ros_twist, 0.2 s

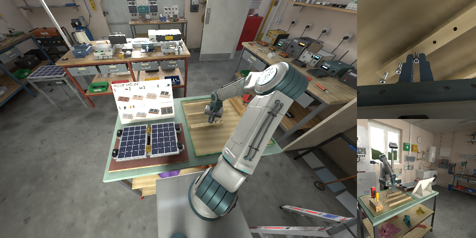R 506 -186 72, -1 0 -100, 50 86 0, 9. Base. Camera 0 137 737, 64 -11 -76, -17 -99 0

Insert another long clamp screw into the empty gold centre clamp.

twist: {linear: {x: -0.001, y: 0.000, z: 0.060}, angular: {x: 0.00, y: 0.00, z: 0.00}}
gripper: {position: 0.000}
cmd_vel: {linear: {x: 0.000, y: 0.000}, angular: {z: 0.00}}
